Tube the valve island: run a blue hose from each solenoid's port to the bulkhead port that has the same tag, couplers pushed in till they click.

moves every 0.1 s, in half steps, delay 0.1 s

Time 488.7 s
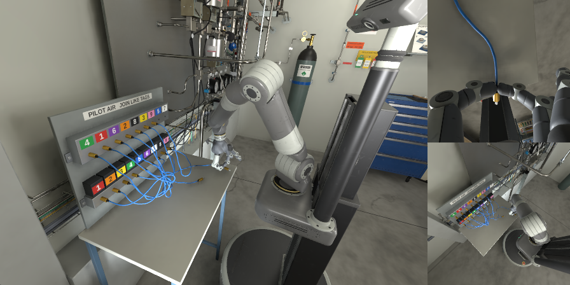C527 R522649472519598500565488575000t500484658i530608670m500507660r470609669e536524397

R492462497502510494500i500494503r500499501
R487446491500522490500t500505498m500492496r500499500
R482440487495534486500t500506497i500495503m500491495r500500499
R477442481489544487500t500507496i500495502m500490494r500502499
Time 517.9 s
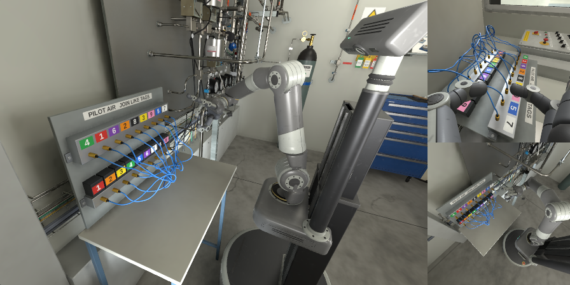C527 R486583461437533429485406470038t500468658i530625657m500530660r470624657e565522428

R529510477
R514506488501500498500
hold
hold
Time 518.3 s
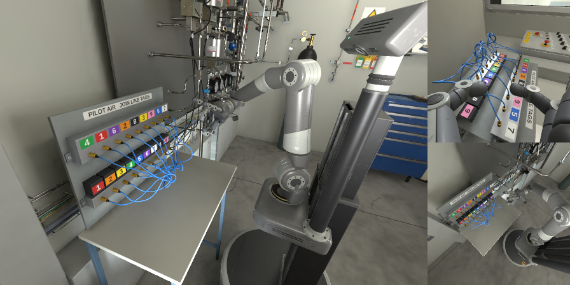C527 R491585456436533431484406470038t500468658i530625657m500530660r470624657e576520425

hold
hold
hold
hold
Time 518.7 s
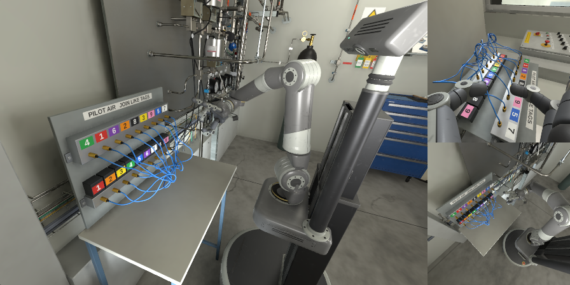C527 R491585457436534431484406469038t500468658i530625657m500530660r470624657e576520425

hold
hold
hold
hold
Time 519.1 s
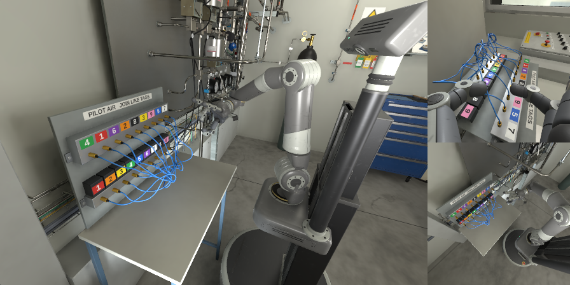C527 R491585457436534431484406469038t500468658i530625657m500530660r470624657e576520425

done
